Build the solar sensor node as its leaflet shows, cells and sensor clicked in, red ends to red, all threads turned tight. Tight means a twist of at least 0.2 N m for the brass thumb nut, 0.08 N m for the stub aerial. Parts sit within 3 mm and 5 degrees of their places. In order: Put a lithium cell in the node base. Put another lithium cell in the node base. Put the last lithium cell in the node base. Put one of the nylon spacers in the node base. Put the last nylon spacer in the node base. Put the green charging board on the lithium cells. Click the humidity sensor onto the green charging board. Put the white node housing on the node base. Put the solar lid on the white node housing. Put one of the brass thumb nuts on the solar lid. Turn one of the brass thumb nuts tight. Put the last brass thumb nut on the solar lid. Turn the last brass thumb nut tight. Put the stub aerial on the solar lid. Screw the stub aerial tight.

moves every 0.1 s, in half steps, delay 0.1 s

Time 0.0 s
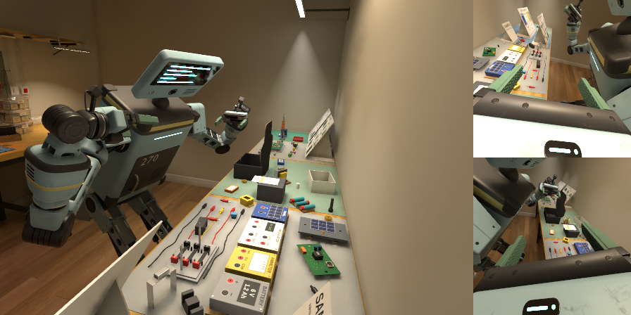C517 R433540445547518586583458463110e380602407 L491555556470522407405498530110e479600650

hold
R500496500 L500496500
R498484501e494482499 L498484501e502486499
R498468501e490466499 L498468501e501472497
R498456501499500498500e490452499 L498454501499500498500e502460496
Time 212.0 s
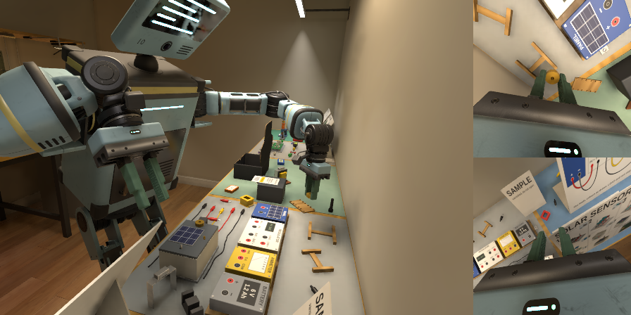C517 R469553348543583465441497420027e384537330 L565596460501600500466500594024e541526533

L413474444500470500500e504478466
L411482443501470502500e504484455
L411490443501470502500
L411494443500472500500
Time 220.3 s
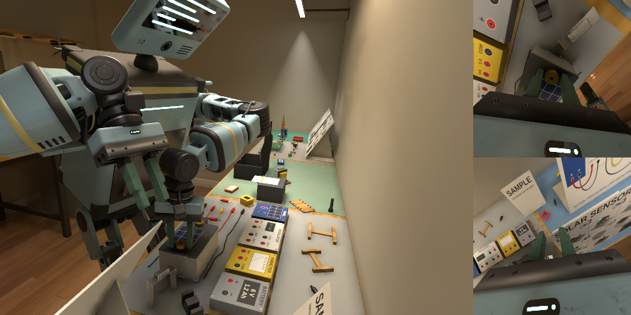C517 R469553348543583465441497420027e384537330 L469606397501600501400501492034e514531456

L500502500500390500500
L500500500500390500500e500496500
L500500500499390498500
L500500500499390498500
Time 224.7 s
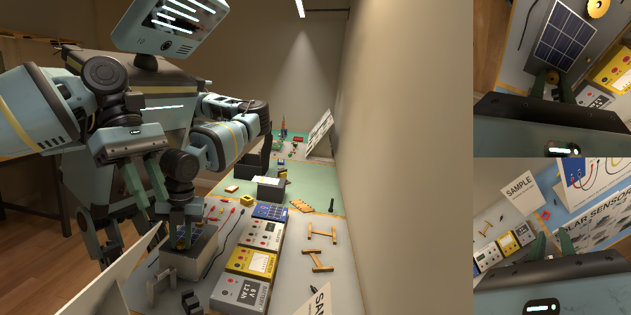C517 R469553348543583465441497420027e384537330 L469607397501600501599499489024e514530456

L498500501501564502500
L498500501500524500500
hold
hold
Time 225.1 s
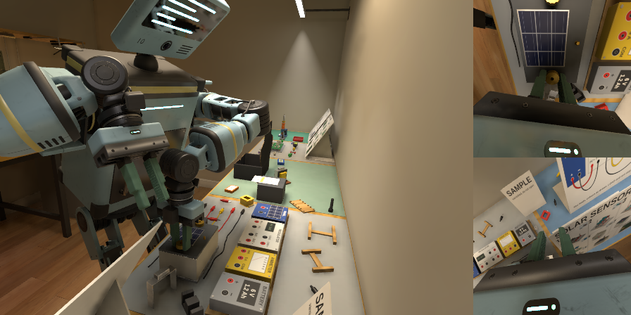C517 R469553348543583465441497420027e384537330 L469607397502600501587499451024e514531456

L498500501501498502510
L498498501
L500498500500500500500
hold
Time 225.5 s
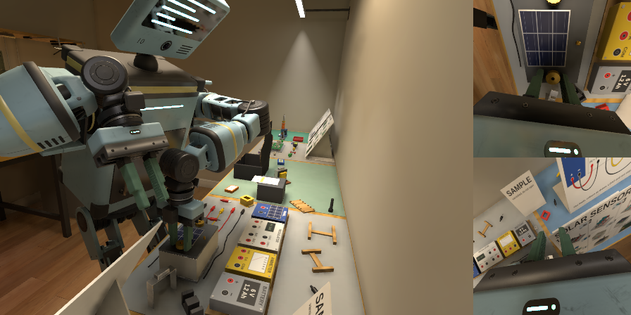C517 R469553348543583465441497420027e384537330 L469607397501600501588500452034e514531456

L502500499500492500500
L502500499500454500500
L500500500499414498500
L500500500499394498500e499494498
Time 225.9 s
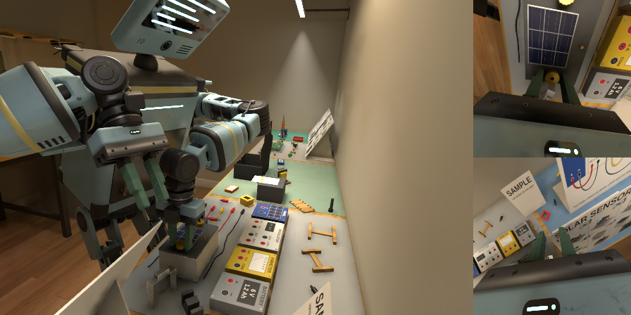C517 R469553348543583465441497420027e384537330 L469606397501600501596499473034e514531456

L500500500500390500500
L500500500500388500500
L500500500499388498500
L500500500499390498500
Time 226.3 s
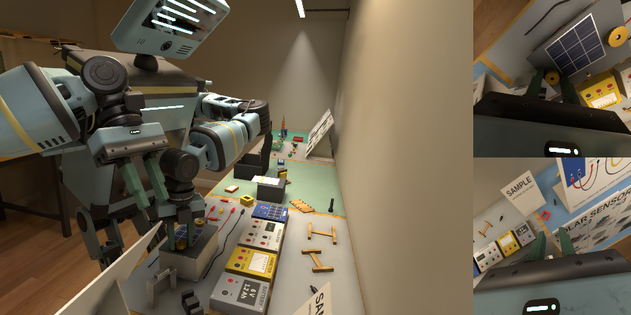C517 R469553348543583465441497420027e384537330 L469606397501600501585499552034e514530456

L500500500500390500500
L500500500500390500500
L500500500499390498500
L500500500499390498500
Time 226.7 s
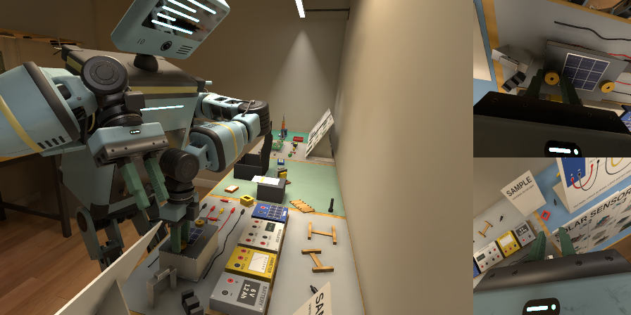C517 R469553348543583465441497420027e384537330 L469607397501600501520499598034e514531456

L500500500500390500500
L500500500500388500500e500496500
L500500500499388498500
L500500500499390498500
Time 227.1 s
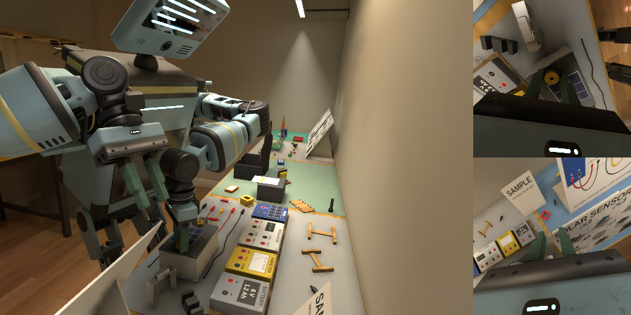C517 R469553348543583465441497420027e384537330 L469606397501600501441500581034e514531456

L500500500499390498500
L500500500500390500500
L500500500500390500500
L500500500499390498500
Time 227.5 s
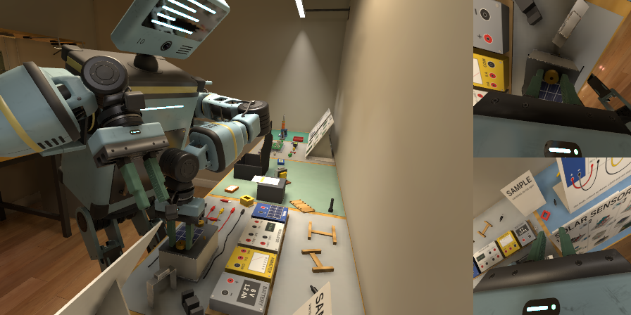C517 R469553348543583465441497420027e384537330 L469607397501600501401501513034e514531456

L500500500499390498500
L500500500499390498500
L500500500500388500500
L500500500500388500500
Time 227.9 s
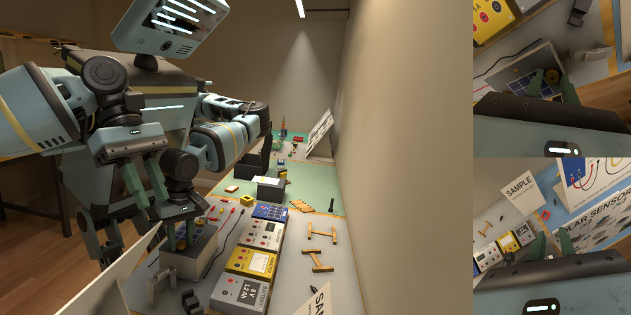C517 R469553348543583465441497420027e384537330 L469606397501600501423501436034e514531456

L500500500500390500500e499496498
L500500500499390498500
L500500500501390497500
L500500500502390499500
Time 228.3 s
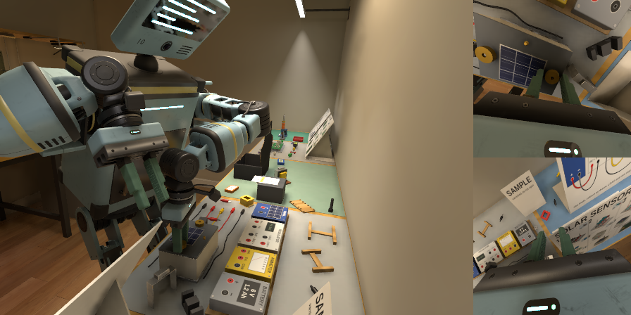C517 R469553348543583465441497420027e384537330 L469606397501600500495501400034e515531456

L500500500500396500500
L500500500499434498500
hold
L500500500
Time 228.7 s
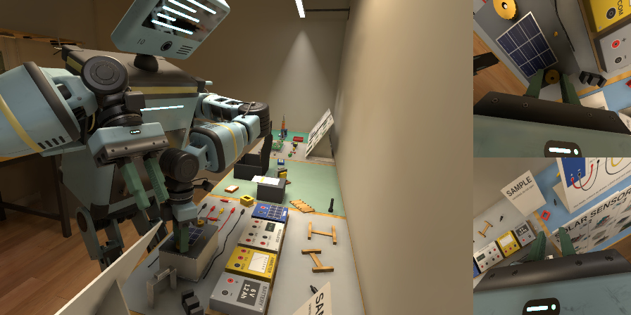C517 R469553348543583465441497420027e384537330 L469606397502600501552500415034e514532456

L500500500500500500466
L500502500
hold
hold
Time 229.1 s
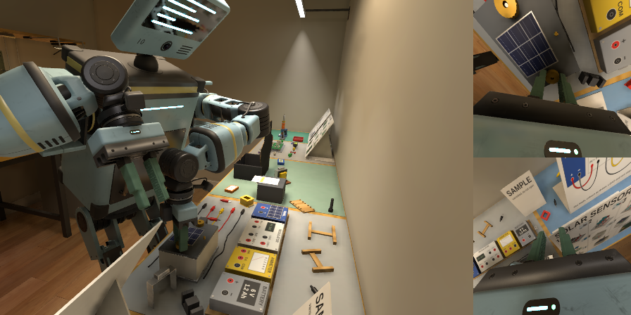C517 R469553348543583465441497420027e384537330 L469606397502600501553500415024e514532456

L501502502501508502500
L501502502501546502500
L501502502501588502500
L500502500501608502500
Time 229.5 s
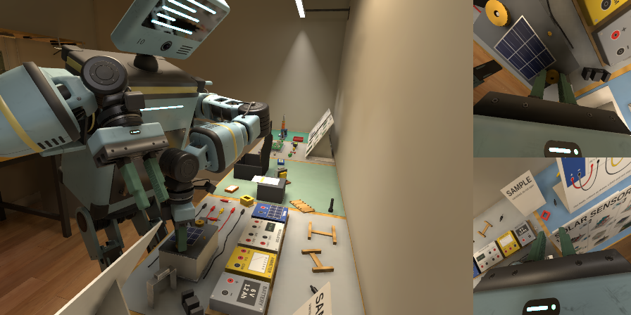C517 R469553348543583465441497420027e384537330 L469606397501600501532500405024e514532456

L500502500501610502500
L500502500501610502500
L500502500501610502500e499494498
L500502500501610502500
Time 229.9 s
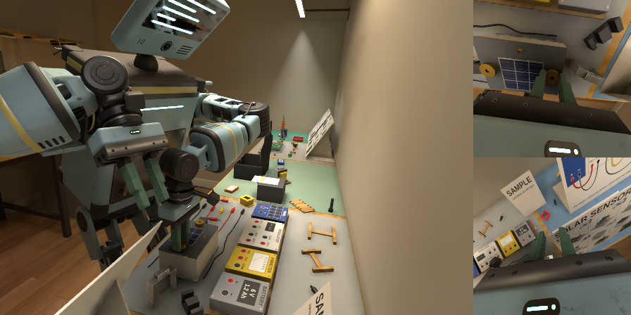C517 R469553348543583465441497420027e384537330 L469606397501600501452501412024e515532456

L500502500501610502500
L500502500501612502500
L500502500501612502500
L499502498500610500500
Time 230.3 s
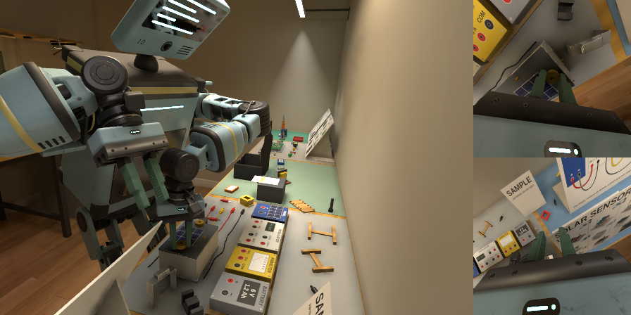C517 R469553348543583465441497420027e384537330 L469607397501600501403501476024e515531456

L499502498501610502500
L499502498501610502500
L499502498501612502500e497494499
L497502499501612502500
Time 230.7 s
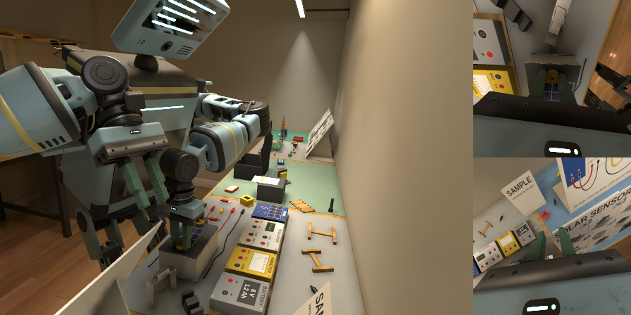C517 R469553348543583465441497420027e384537330 L469607397502600501416501554024e514531456

L497502499501610502500
L497502499501610502500
L497500499501612504500
L498500501503612503500
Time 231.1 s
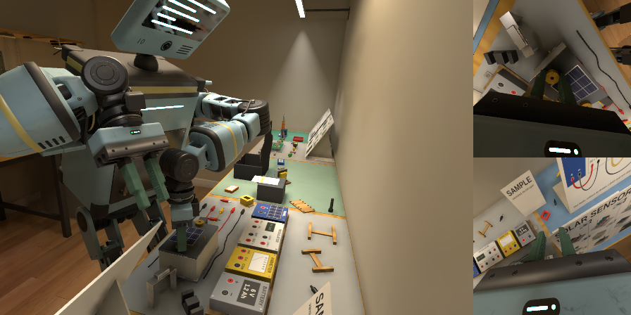C517 R469553348543583465441497420027e384537330 L469607397502600500483500599024e514530456

L498500501503610501500
L498500501501610502500
L498500501503610501500
L498500501503610501500
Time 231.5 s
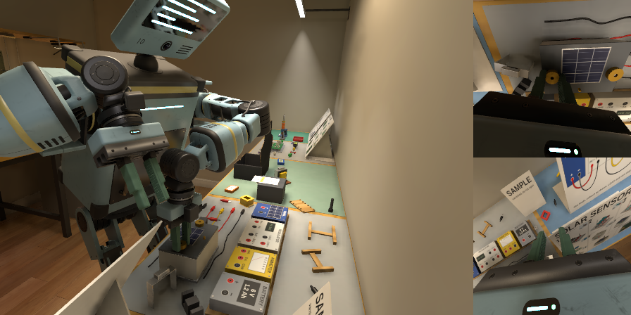C517 R469553348543583465441497420027e384537330 L469607397501600500561499580024e514531456

L498500501503612501500e497494497
L498500501503612501500
L498500501501610502500
L499500503501610502500
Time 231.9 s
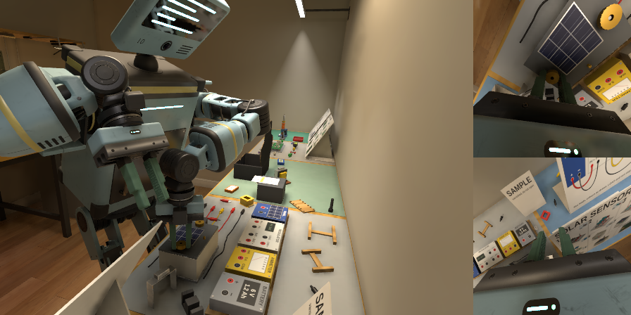C517 R469553348543583465441497420027e384537330 L469607397501600501600499509024e514530455

L499500503501604502500
L499500503501566502500
hold
hold
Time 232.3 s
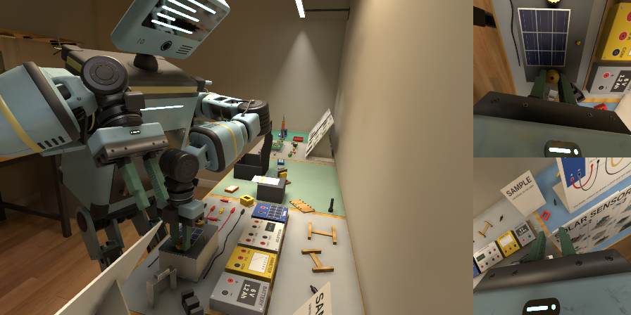C517 R469553347543583465441497420027e384537330 L469607397501600500588499452024e514530456

hold
L501500502503500501510
L501498502503492501500
L500498500500454500500
L500498500499412498500
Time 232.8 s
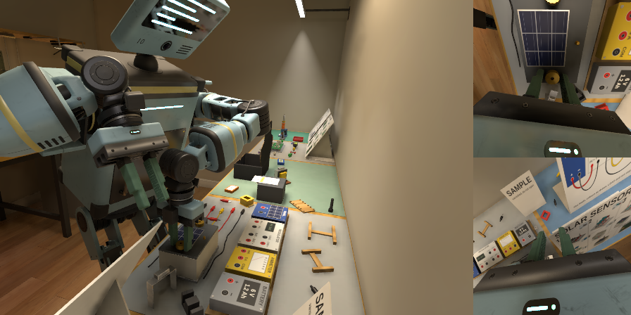C517 R469553348543583465441497420027e384537330 L469607397501600501588499453034e514530455

L500500500500392500500
L500500500500390500500
L500500500499390498500e500494500
L500500500499390498500
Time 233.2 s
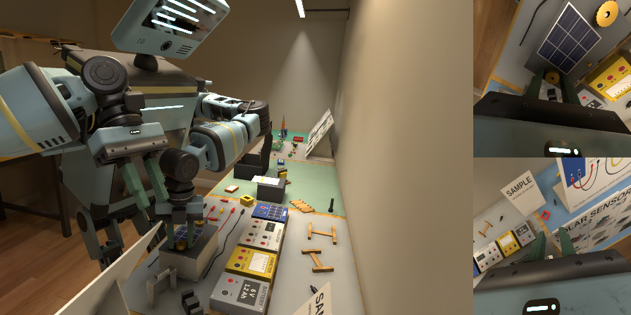C517 R469553348543583465441497420027e384537330 L469606397501600501597499523034e514531456

L500500500499390498500
L500500500500390500500
L500500500500390500500
L500500500499388498500
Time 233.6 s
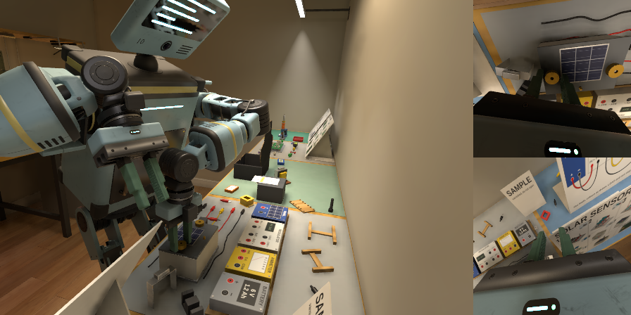C517 R469553348543583465441497420027e384537330 L469606397501600501549498587034e514530455

L500500500499388498500
L500500500499390498500
L500500500499390498500
L500500500499390498500e500496500
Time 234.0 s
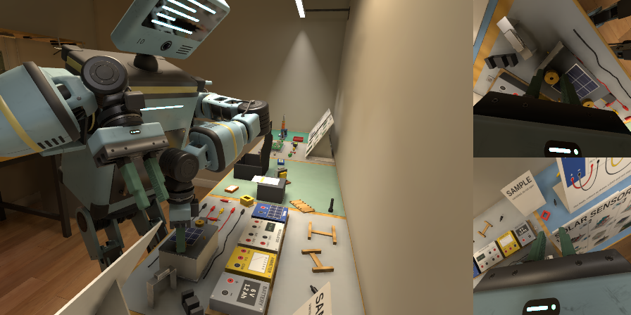C517 R469553348543583465441497420027e384537330 L469606397501600501469499595034e514531456

L500500500500390500500
L500500500500390500500
L500500500499390498500
L500500500499390498500
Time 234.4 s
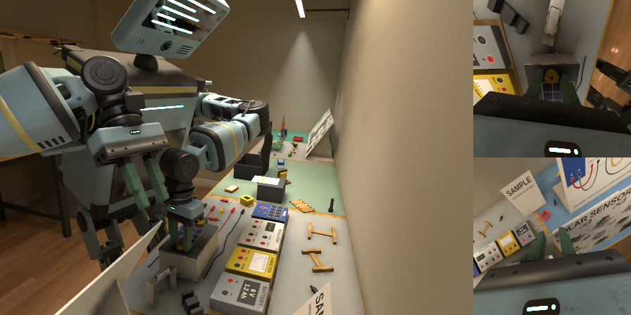C517 R469553348543583465441497420027e384537330 L469606397501600501409500542034e514531456

L500500500499390498500
L500500500499388498500
L500500500499388498500
L500500500500390500500e500496500
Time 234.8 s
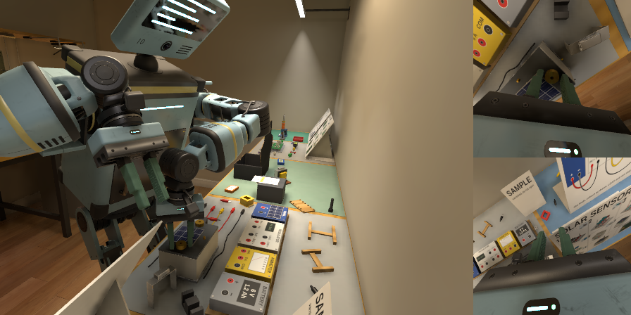C517 R469553348543583465441497420027e384537330 L469606397501600501408502462034e514531456

L500500500500390500500
L502500499499390498500
L500502500499390498500
L500500500499390498500
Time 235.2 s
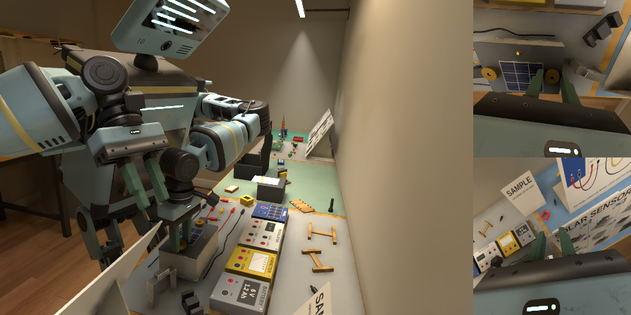C517 R469553348543583465441497420027e384537330 L469606397501600501465501406034e514531456

L500500500500390500500
L500500500500396500500
L500500500500434500500
hold
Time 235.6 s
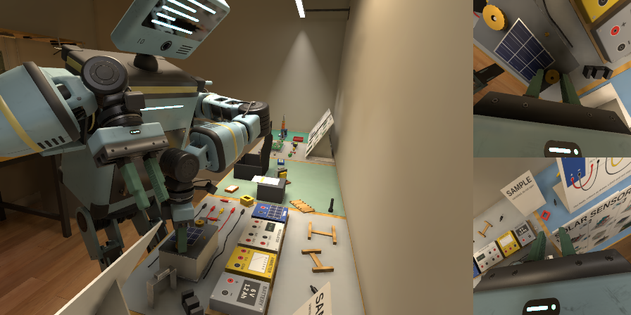C517 R469553348543583465441497420027e384537330 L469606397501600501543500410034e514532456

hold
L500500500500500500466
L500502500
hold
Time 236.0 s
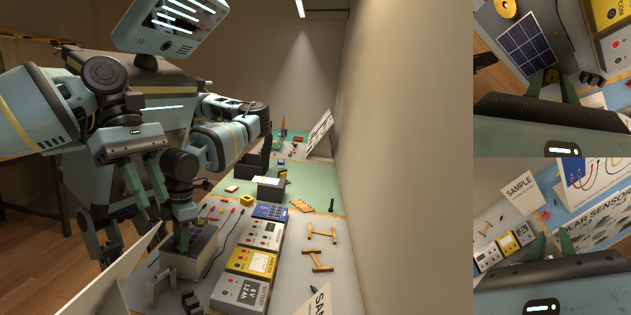C517 R469553348543583465441497420027e384537330 L469606397501600501552500415027e515532456

hold
L500502500500508500500
L500502500500546500500
L500502500500588500500
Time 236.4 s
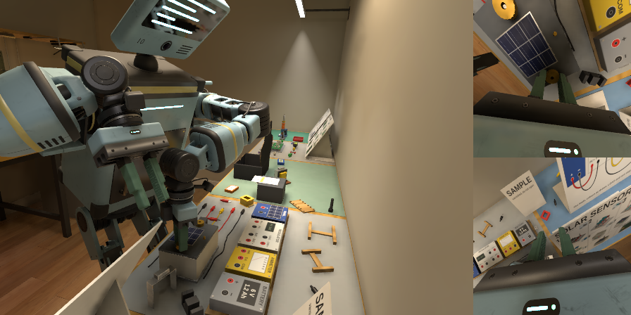C517 R469553348543583465441497420027e384537330 L469606397501600500547500412024e515532456

L500502500501608502500
L500502500501612502500
L500502500501610502500e499494496
L500502500500610500500
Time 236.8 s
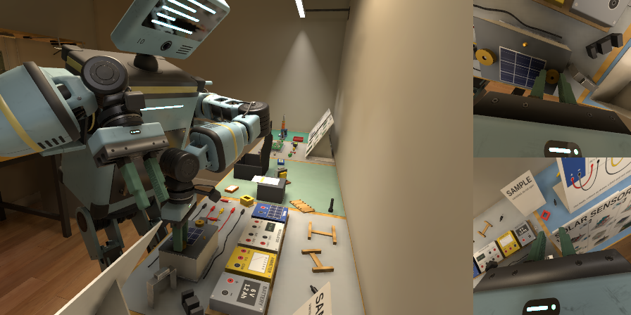C517 R469553348543583465441497420027e384537330 L469606397501600500471501404024e515532456

L500502500500612500500
L500502500500612500500
L500502500501610502500
L500502500501610502500
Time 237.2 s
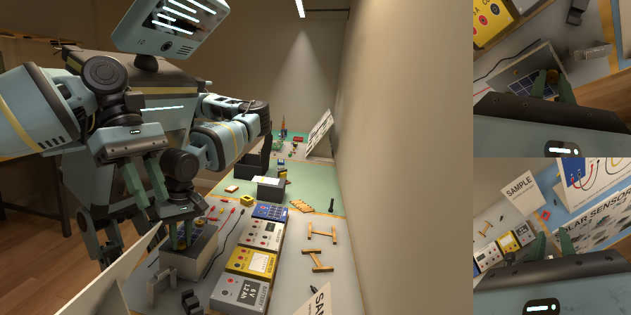C517 R469553348543583465441497420027e384537330 L469606397501600500410501456024e515531456

L500502500501610502500
L499502498501612502500
L499502498501612502500
L499502498501610502500e497494499
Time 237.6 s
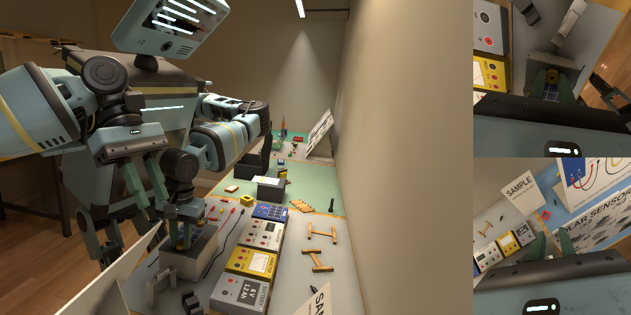C517 R469553348543583465441497420027e384537330 L469606397501600501407501536024e514531456

L499502498501610502500
L498502501501610502500
L498502501501610502500
L498502501501612502500
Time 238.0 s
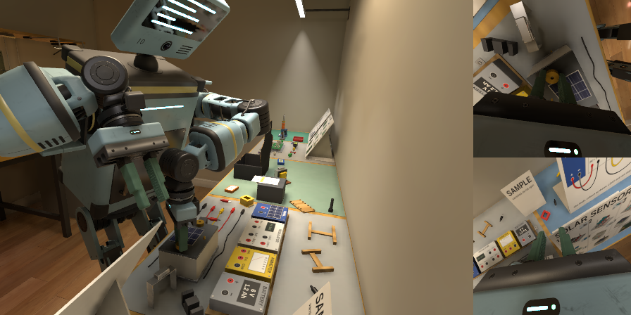C517 R469553348543583465441497420027e384537330 L469607397502600500463500593024e514530456

L498502501503612503500
L498500501503610503500
L498500501503610501500
L498500501501612502500
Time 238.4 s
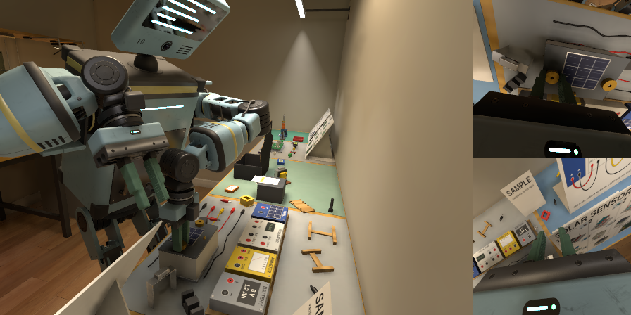C517 R469553348543583465441497420027e384537330 L469607397501600500543499590024e514530456

L498500501501612502500
L498500501503610501500e497494497
L498500501503610501500
L498500501501610502500
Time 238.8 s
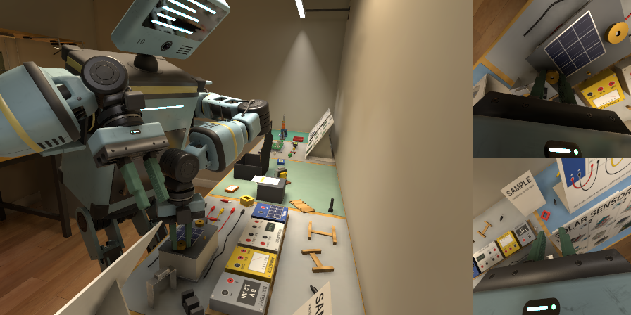C517 R469553348543583465441497420027e384537330 L469607397501600501596499530024e514530456

L498500501501610502500
L498500501501604502500
L498500501501566502500
hold
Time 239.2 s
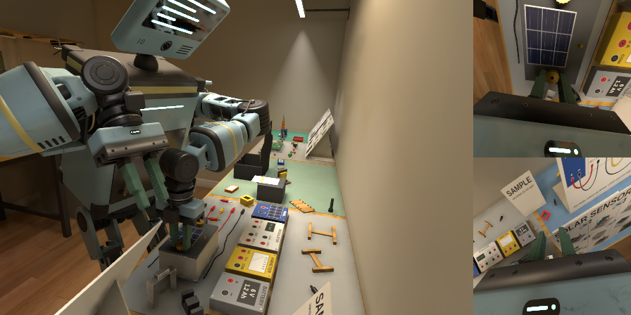C517 R469553348543583465441497420027e384537330 L469607397502600500589499455024e514530455

hold
hold
L500500500501500502510
hold
L500498500
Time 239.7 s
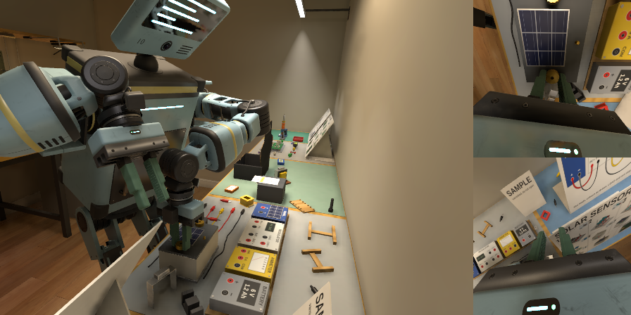C517 R469553348543583465441497420027e384537330 L469607397501600500588499452030e514530455

hold
L501500502500476500500
L501500502499432498500
L500500500499400498500
